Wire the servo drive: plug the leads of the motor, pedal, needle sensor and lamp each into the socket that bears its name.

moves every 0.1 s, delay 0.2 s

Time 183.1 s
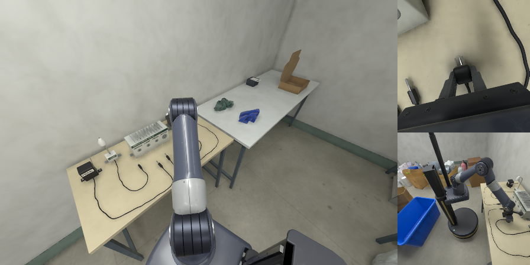C543 R466689424484597520578500562031e484571355

R470472500500496500500
R461486500500496500500
R461500501500496500500
R466506504500496500500
R476509504
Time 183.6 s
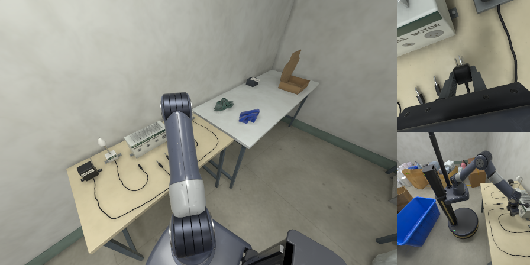C543 R450679424483597518573500568031e476567351

R484509503
R492505502
hold
hold
hold
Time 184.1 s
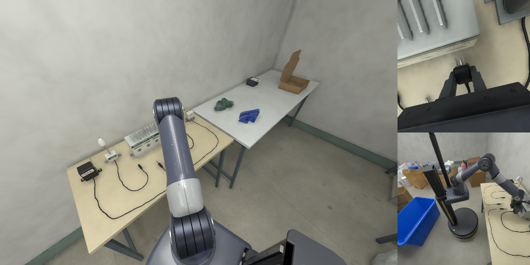C543 R442683426483597518572500569031e472572353

R498500503
R496501506
R496501505
R497499503
R496499504
